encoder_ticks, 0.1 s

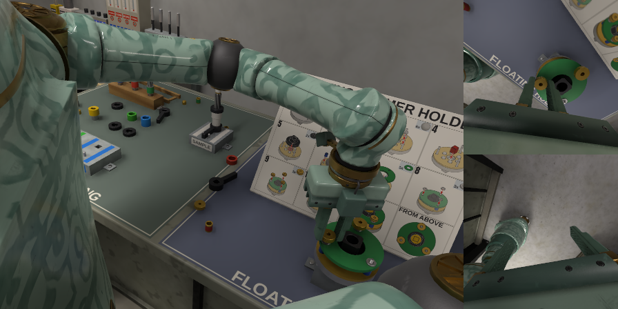R joints 92 -13 75 117 38 132 27, 320 -477 224, 0 0 -100, 0 -100 0, 110. L joints 84 24 -83 89 118 -114 2, 492 92 118, 0 1 -100, 98 -19 0, 23. Torso joints 383. Base. Camera 221 -260 526, 21 81 -55, 98 -19 8
3093,1902,2899,3382,2480,3544,2361,110,3006,2316,1108,3064,3387,750,2066,23,383,0,0,2048

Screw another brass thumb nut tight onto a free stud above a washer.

3093,1902,2898,3382,2480,3544,2361,110,2965,2313,1165,3068,3379,698,1779,0,383,0,0,2048
